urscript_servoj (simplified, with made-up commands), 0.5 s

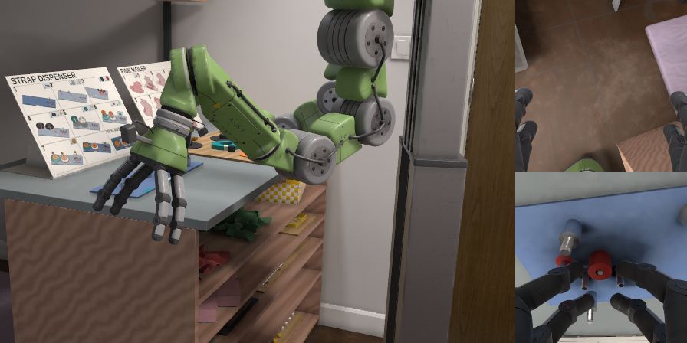R joints 14 5 36 80 135 125 50, 586 -324 34, 33 -10 -94, 30 95 0, 30, tips 19 -24 146, 18 22 146, -18 17 146, -18 -15 146. L joints 45 -13 70 73 131 134 -128, 425 541 133, 30 30 -91, 82 -57 8, 126, tips 18 74 147, 18 -74 147, -18 -74 147, -18 74 147. Torso joints 669. Base. Camera 144 1447 449, 9 -97 -24, -99 -10 3
right: servoj([0.2382, 0.0847, 0.6339, 1.3895, 2.3571, 2.1833, 0.8661])
right: rq_move(195)
right: set_thumb([0.019, -0.024, 0.146])
right: set_index([0.018, 0.022, 0.146])
right: set_middle([-0.018, 0.017, 0.146])
right: set_ring([-0.018, -0.015, 0.146])
left: servoj([0.7876, -0.2213, 1.2237, 1.2740, 2.2829, 2.3325, -2.2421])
left: rq_move(0)
left: set_thumb([0.018, 0.074, 0.147])
left: set_index([0.018, -0.074, 0.147])
left: set_middle([-0.018, -0.074, 0.147])
left: set_ring([-0.018, 0.074, 0.147])
set_torso([0.669])
set_base([0.000, 0.000, 0.0000])

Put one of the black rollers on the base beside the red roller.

right: servoj([0.2701, 0.0716, 0.7450, 1.3930, 2.2544, 2.3392, 0.7614])
right: rq_move(190)
right: set_thumb([0.019, -0.024, 0.147])
right: set_index([0.018, 0.024, 0.147])
right: set_middle([-0.018, 0.025, 0.147])
right: set_ring([-0.018, -0.024, 0.147])
left: servoj([0.7878, -0.2225, 1.2245, 1.2750, 2.2827, 2.3331, -2.2426])
set_base([0.000, 0.000, -0.0001])
